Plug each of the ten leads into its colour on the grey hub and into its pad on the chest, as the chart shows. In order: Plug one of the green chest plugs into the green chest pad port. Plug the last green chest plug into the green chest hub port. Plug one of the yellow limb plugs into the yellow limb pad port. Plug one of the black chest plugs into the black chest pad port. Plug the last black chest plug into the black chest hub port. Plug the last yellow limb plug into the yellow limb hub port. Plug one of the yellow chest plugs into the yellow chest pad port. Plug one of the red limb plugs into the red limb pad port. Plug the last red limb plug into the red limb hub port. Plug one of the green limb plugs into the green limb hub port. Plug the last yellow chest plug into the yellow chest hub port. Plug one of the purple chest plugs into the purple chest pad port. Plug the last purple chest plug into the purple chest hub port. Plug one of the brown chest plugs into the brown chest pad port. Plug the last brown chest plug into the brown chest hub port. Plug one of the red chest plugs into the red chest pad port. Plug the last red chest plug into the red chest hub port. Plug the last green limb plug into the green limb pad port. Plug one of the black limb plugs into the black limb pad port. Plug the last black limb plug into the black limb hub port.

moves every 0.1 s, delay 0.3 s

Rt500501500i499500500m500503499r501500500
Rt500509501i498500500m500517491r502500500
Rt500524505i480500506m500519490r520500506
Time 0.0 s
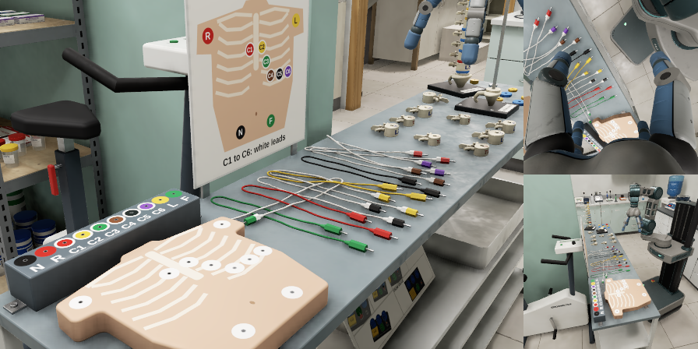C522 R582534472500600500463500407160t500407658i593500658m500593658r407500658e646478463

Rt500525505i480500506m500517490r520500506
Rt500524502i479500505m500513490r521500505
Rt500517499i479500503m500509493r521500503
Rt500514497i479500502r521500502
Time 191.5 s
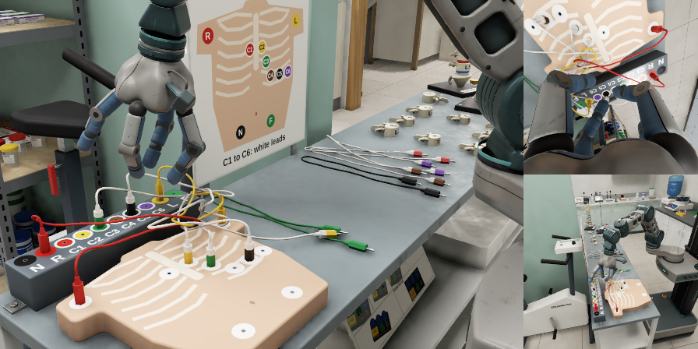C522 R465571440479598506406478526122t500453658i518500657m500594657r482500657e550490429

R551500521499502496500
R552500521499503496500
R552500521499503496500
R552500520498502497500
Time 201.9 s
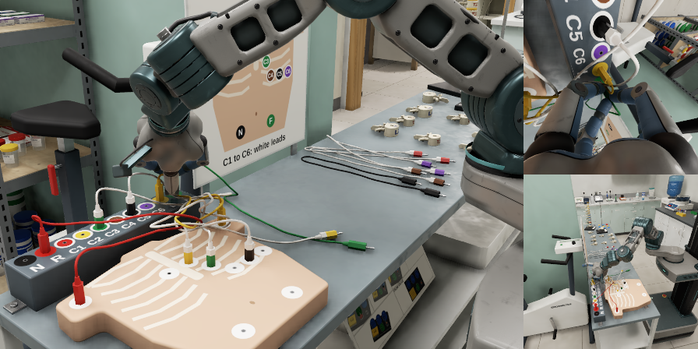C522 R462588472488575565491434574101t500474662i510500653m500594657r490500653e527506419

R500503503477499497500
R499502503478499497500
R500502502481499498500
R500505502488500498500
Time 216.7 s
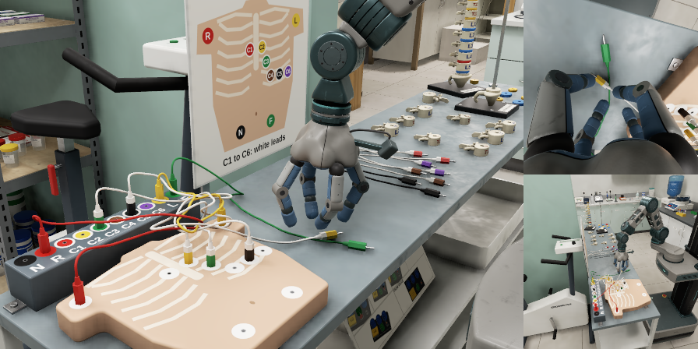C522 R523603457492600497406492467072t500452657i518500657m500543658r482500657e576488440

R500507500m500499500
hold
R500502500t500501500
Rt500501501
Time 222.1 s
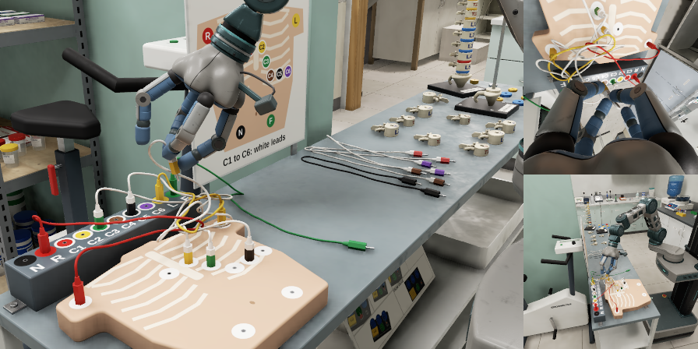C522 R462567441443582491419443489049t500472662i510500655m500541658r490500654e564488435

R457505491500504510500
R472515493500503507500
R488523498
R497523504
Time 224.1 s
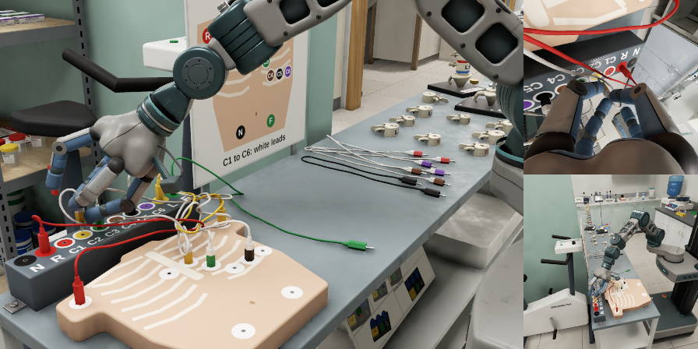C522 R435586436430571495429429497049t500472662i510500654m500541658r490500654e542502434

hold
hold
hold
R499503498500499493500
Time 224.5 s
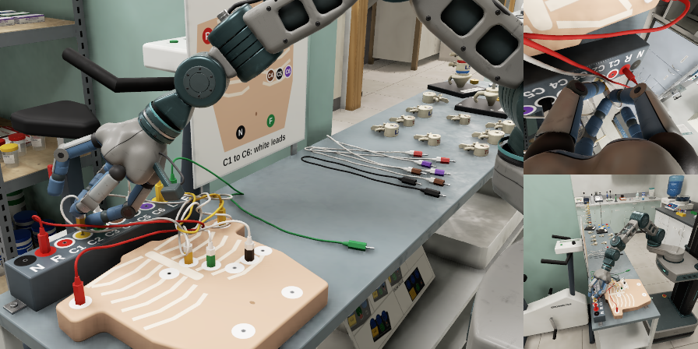C522 R435587436429571495430429496048t500473662i510500654m500541658r490500654e541503434

R498503498500499486500
R497503499501500480500t500502500
R498502499501500476500
R498501499501500475500
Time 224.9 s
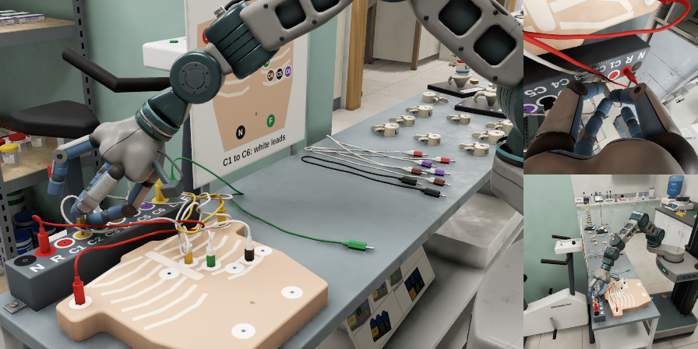C522 R435588436436577495423436495048t500474662i510500654m500541658r490500654e539503434

R498502500501500478500
R498505500501500485500
R499508500500500492500
R500512500
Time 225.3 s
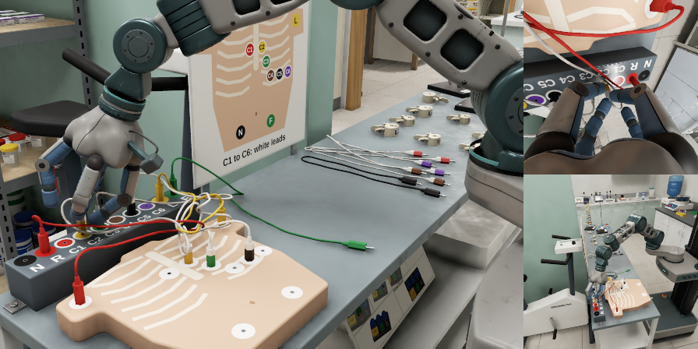C522 R434588436464593496407464494046t500475662i510500654m500541658r490500654e526506431

R500514500
R501512499
R501511499r508500496
R502506500500500498500i492500496
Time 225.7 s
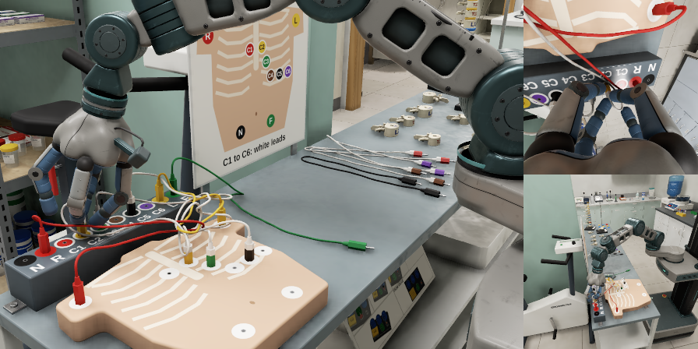C522 R434590436470595496405469494046t500475662i510500654m500541658r490500654e522508430

R502501500
R502500500
hold
hold
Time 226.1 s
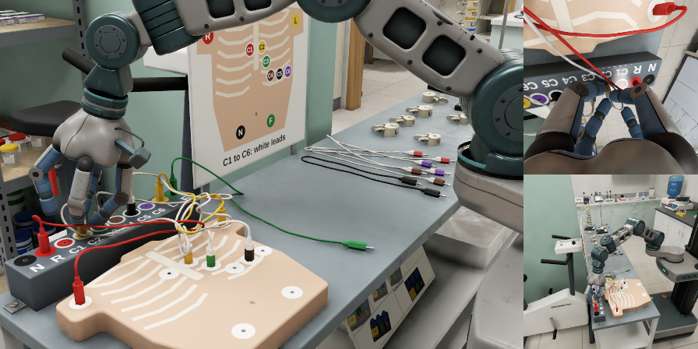C522 R434590436470595497405470494046t500475662i510500654m500541658r490500654e522508430

Rt500491498i506500500m500515502r494500500
hold
Rt500492498i506500500m500515502r494500500
Rt500491497i506500499m500516500r494500499
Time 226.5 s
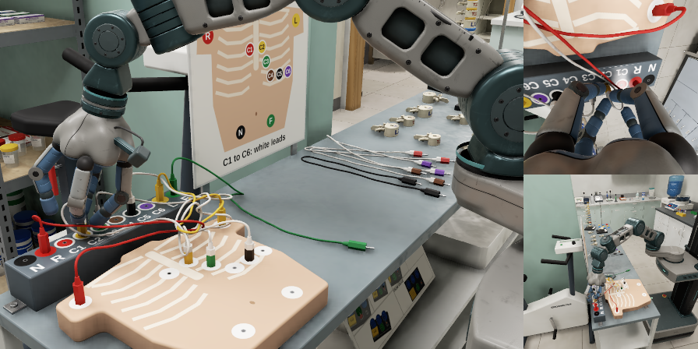C522 R434590436471596497405471494050t500474661i511500654m500543658r489500654e522508430

Rt500489497i504500501m500516499r495500501
Rt500487499i502500503m500516499r498500503
Rt500491500i498500502m500516498r502500502
Ri498500501m500516497r502500501
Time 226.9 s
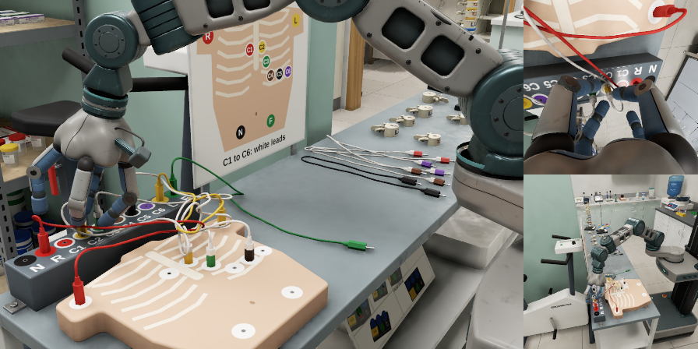C522 R435590436471596497405471494082t500461658i518500654m500563660r482500654e522508430

Ri499500501m500516496r501500501
Rm500516496
Rm500515495
Rm500513496r500500501
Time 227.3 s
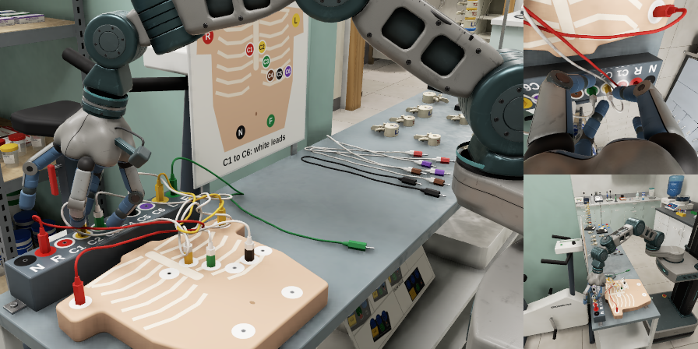C522 R435590436471596497405471494109t500453658i517500656m500581657r483500656e522508430

R500498500m500512496
R500487500m500509497
R501474500m500508497
R503463501m500508497
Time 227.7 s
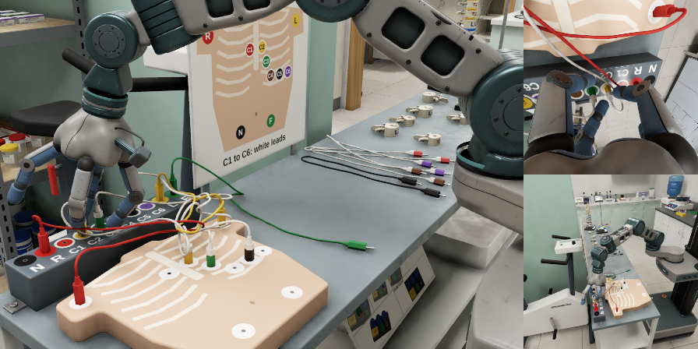C522 R435590436471596497405471494126t500453658i518500657m500597652r482500657e522508430

R507460502m500507497
R522469507500502499500m500506497
R537480513500505498500m500506497
R547490517500506498500m500506497e540480508
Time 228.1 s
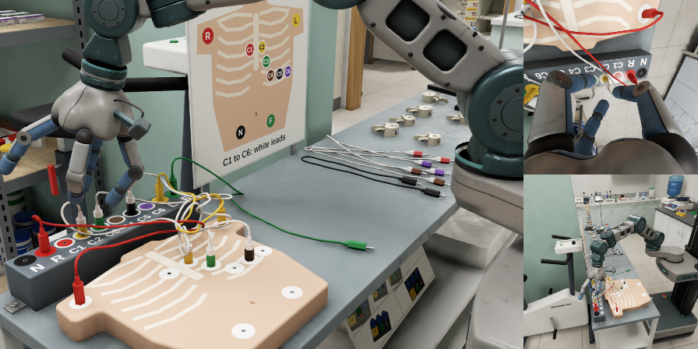C522 R436576436471596497405471494135t500453658i518500657m500607649r482500657e526503429

R550497517500505498500e543483509
R551500518500505498500m500505497
R551500518500505497500m500505497
R551500518500506497500
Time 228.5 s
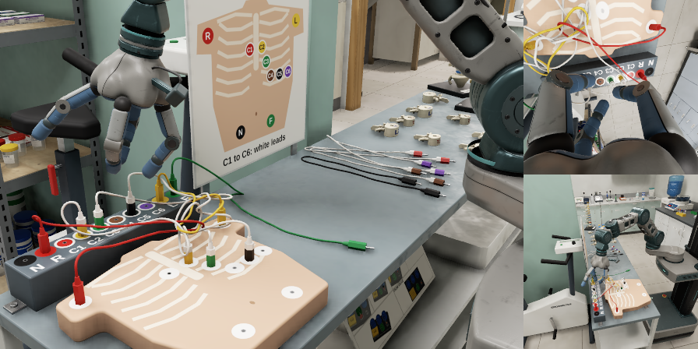C522 R454571443472596499404473501142t500453658i518500657m500614645r482500657e542494433

R551500519500506497500
R550500520499505498500
R549500521499505498500
R548500523500506497500
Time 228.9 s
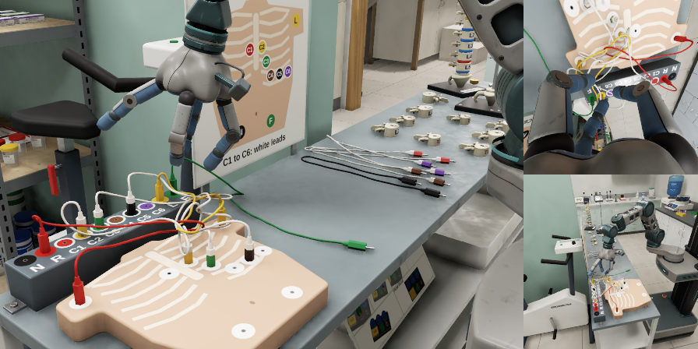C522 R473571450475597501404475508147t500453658i518500657m500618642r482500657e555488434

R548500524500506497500
R547500526499505497500
R547500528499505497500
R546500529500506497500
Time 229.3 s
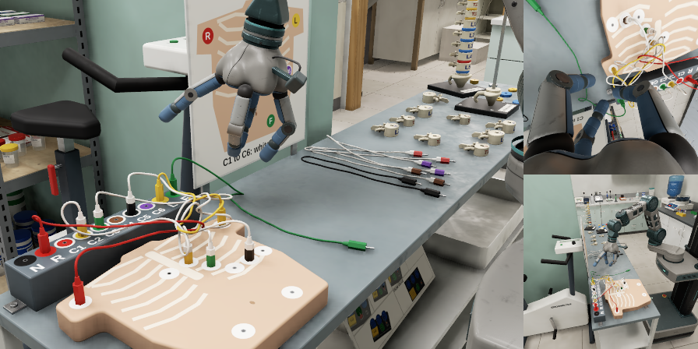C522 R496571461478597503404478517147t500453658i518500657m500619642r482500657e574483436

R545500529500506498500
R544500531500506498500
R543500533499506498500
R542499533499506498500
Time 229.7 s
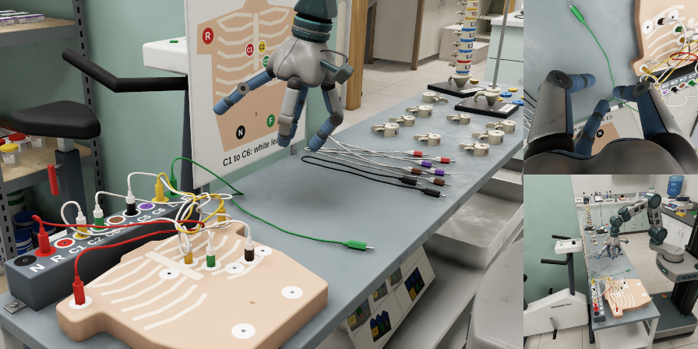C522 R516571473481598504405481525147t500453658i518500657m500619642r482500657e586481438

R543499532500505498500e519503507
R543500533500505498500
R543500533500506498500
R542500533500506498500
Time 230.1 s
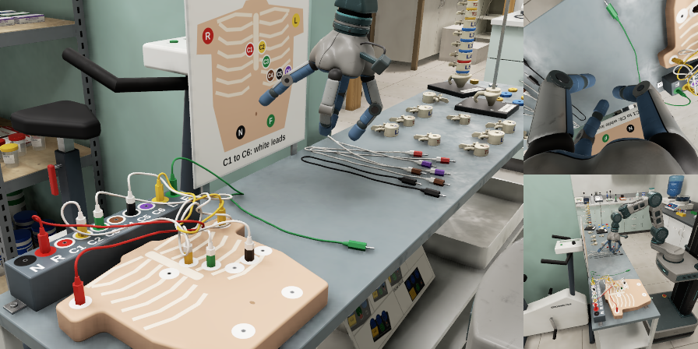C522 R534571488484599505407483533147t500453658i518500657m500619642r482500657e595481440

R542500532499506498500
R543500533499506498500
R543500533500505498500
R543500533500505498500
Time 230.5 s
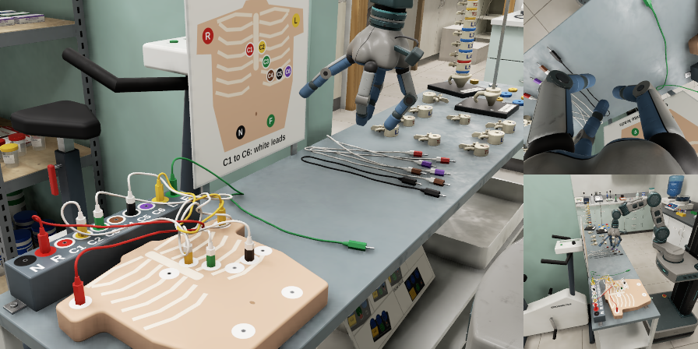C522 R552571502487599505410486541147t500453658i518500657m500619642r482500657e601482444

R543500533500506498500
R542500533499506498500
R541501532499506498500
R539507530500506498500e511513520
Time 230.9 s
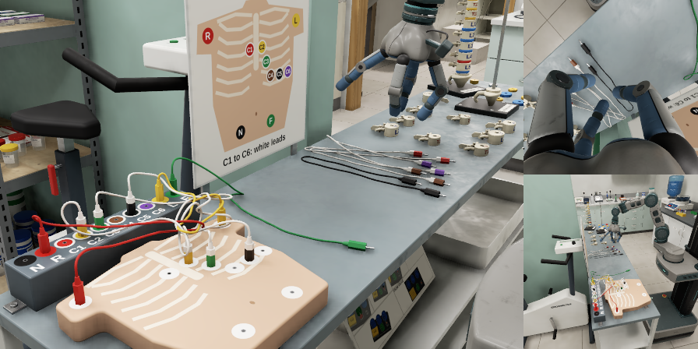C522 R570571516490599505413489548147t500453658i518500657m500619642r482500657e605484451

R533516526500505498500e510514520
R522525517
R511531509
R504534503
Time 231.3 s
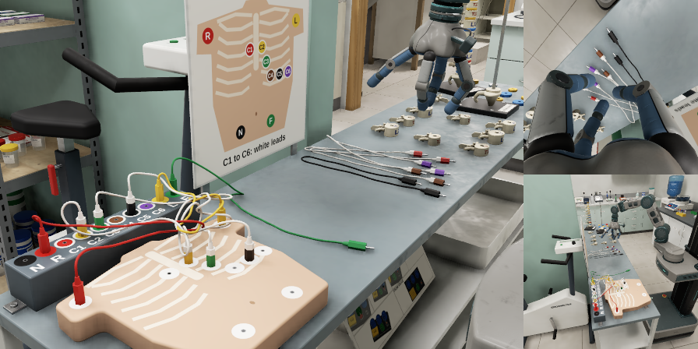C522 R586574529493600504417491555147t500453658i518500657m500619642r482500657e610490460

R501535501
R500532500
R499527499
R500515499
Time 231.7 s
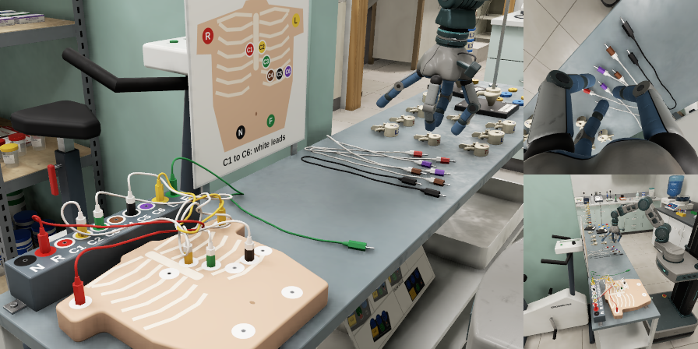C522 R589588532493600504417492555147t500453658i518500657m500619642r482500657e610494465

R500505500
hold
hold
R499509499500494500500
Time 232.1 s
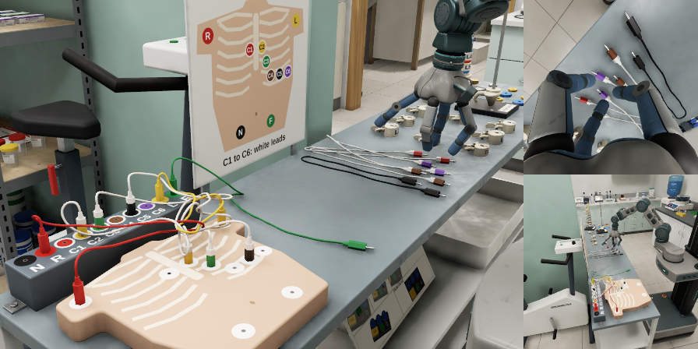C522 R589595532493600505417492555147t500453658i518500657m500619642r482500657e609496467

R499518497500488500500
R499522497500486499500
R499520498500487499500
R499515498500491500500
R499510499
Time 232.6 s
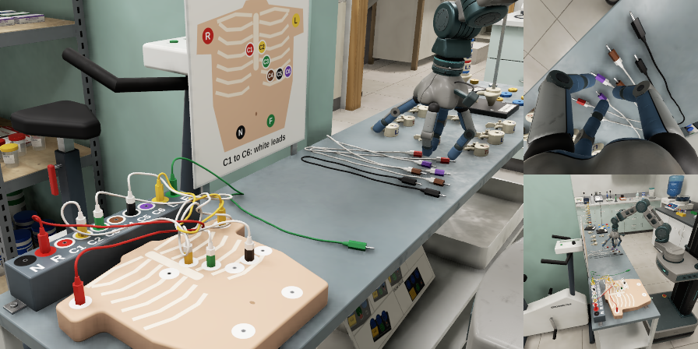C522 R589600531493600504411492546147t500453658i518500657m500619642r482500657e609498469

R500508500
R500507500
R500505500
Rt500500499
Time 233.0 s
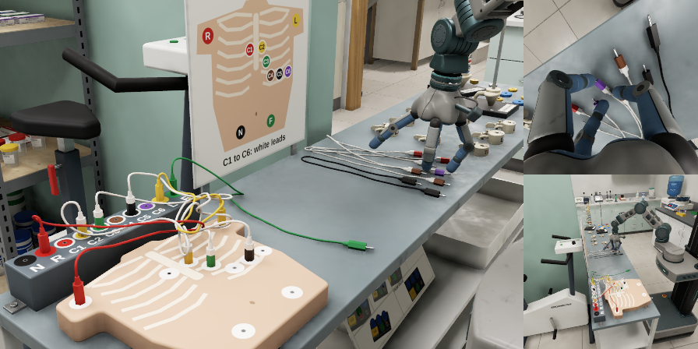C522 R589606530493600503407492536147t500453658i518500657m500619642r482500657e608500471

hold
Rt500500499
hold
Rt500501501
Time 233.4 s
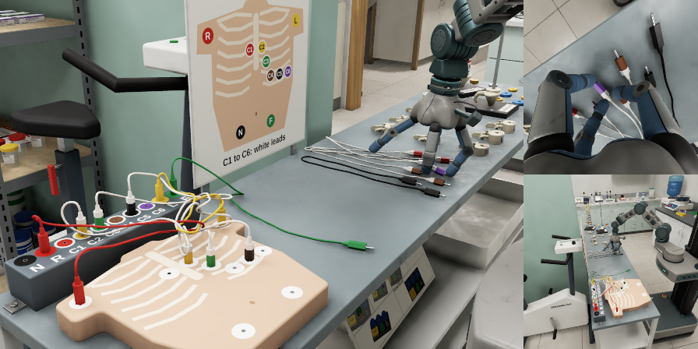C522 R589608530493600503407492536147t500453657i518500657m500619642r482500657e608501471

hold
Rt500501502
hold
Rt500500501
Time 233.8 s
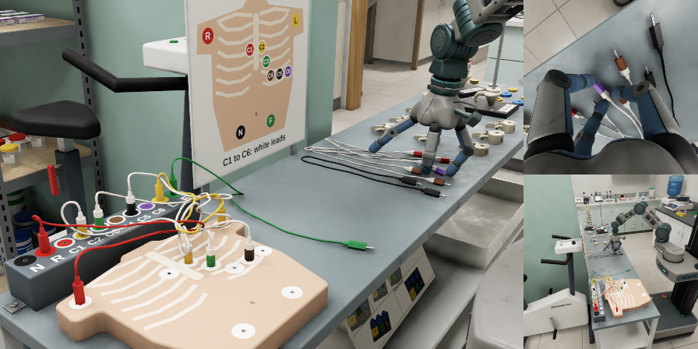C522 R589608530493600503407492536147t500453657i518500657m500619642r482500657e608501471

Rt500499500
Rt500499499
Rt500498498i489500495r511500495
Rt500498497
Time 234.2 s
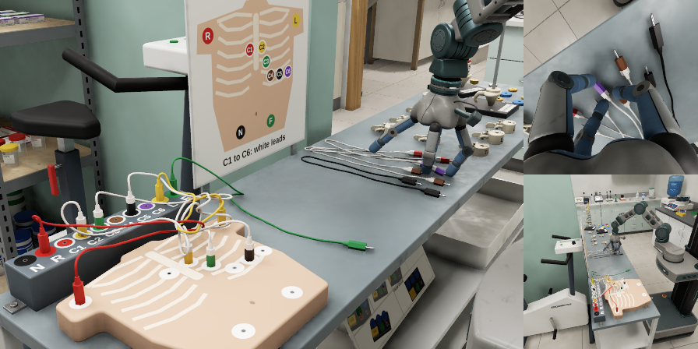C522 R589608530493600503407492536146t500453659i518500657m500619642r482500657e608501471

Rt500499498i489500494r511500494
Ri489500494r511500494
Rt500501501r511500494
Rt500501502i490500494
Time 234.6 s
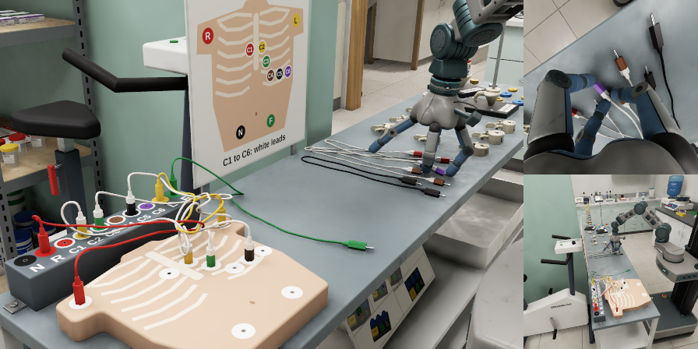C522 R589608530493600503407492536148t500452656i511500654m500619642r489500655e608501471

Rr510500494
hold
Rt500502501
hold
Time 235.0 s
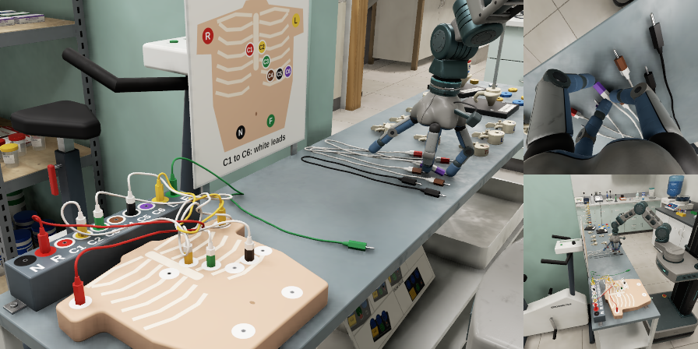C522 R589608530493600503407492536148t500452657i510500654m500619642r490500654e608501471

hold
hold
R499488501t500500499
R498476502t500499498
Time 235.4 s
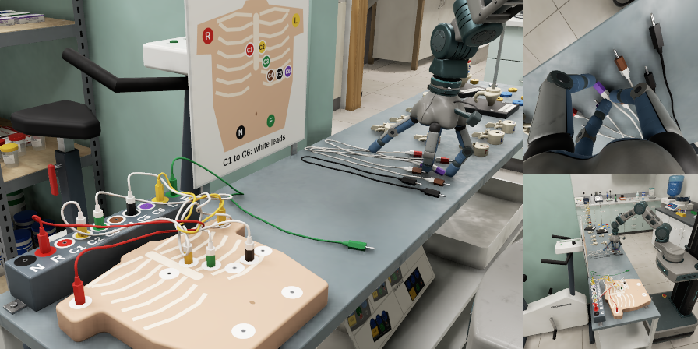C522 R589608530493600503407492536147t500453658i510500654m500619642r490500654e608501471

R495470504t500499499
R493473505e500495494
R495483504
hold
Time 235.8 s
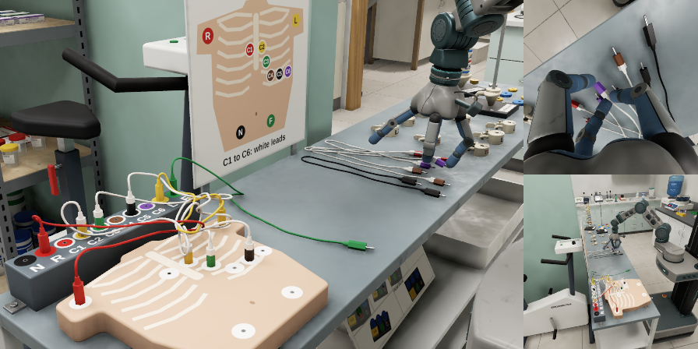C522 R588600531493600503407492536147t500452657i510500654m500619642r490500654e608498469

hold
hold
hold
Rt500510500
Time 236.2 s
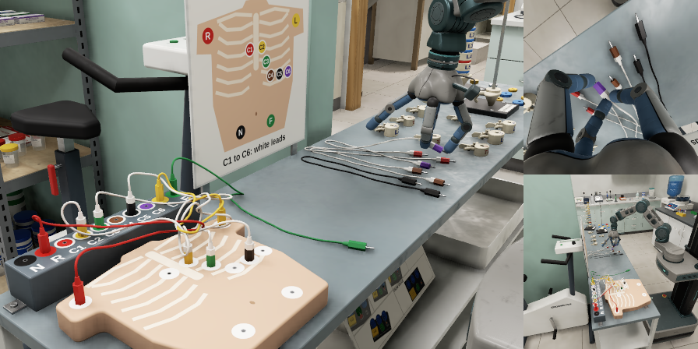C522 R587595532493600503407492536147t500452657i510500654m500619642r490500654e608498468

Rt500510503
Rt500508504
Rt500508503
Rt500508503
Rt500511501
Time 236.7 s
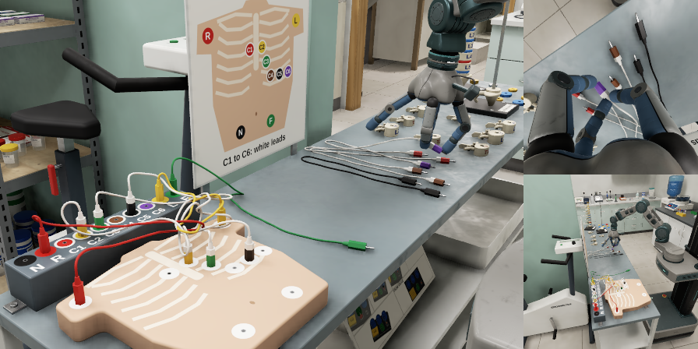C522 R587595532493600503407492536143t500457659i510500654m500619642r490500654e608498468

hold
hold
hold
R494489494501498502500
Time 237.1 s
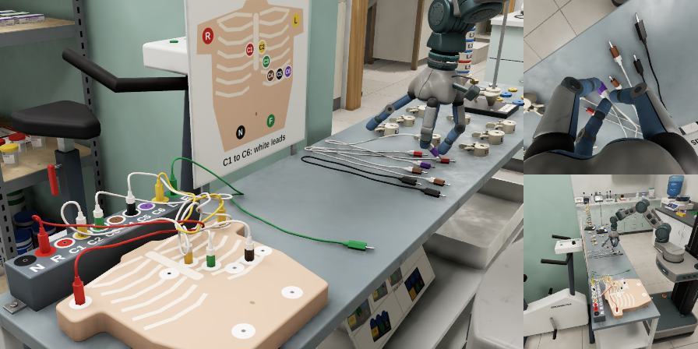C522 R587595532493600503407492536132t500467663i510500654m500619642r490500654e608498468

R488478487502497504500
R482469478502496505500
R477466473502495507500
R473468469502495508500
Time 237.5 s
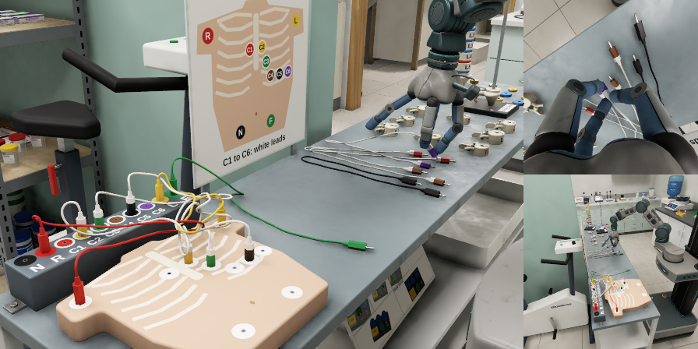C522 R585593531491599504407490534129t500470662i510500654m500619642r490500654e609494465

R471471466502495508500
R468477463501494508500
R467482462501494509500
R466487461501495509500
